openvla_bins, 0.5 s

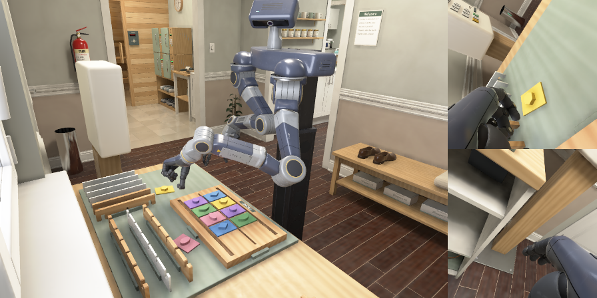R -43 72 1596, 0 93 37, -94 12 -31, 96, tips 15 -12 123, 21 106 124, 4 106 125, -13 107 122, -28 104 102. L -179 133 1050, -28 94 17, 59 31 -75, 24, tips 16 -20 106, 17 -75 108, 6 -43 74, -10 -40 66, -21 -39 60. Base. Camera 1448, 1 -93 -37

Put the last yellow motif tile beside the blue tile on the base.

128 128 128 128 128 128 255 128 128 128 128 128 128 128 128 128 128 128 128 128 128 128 87 128 179 130 92 109 65 128 128 128 128 128 128 128 128 128 128 128 128 128 128 128 128 128 128
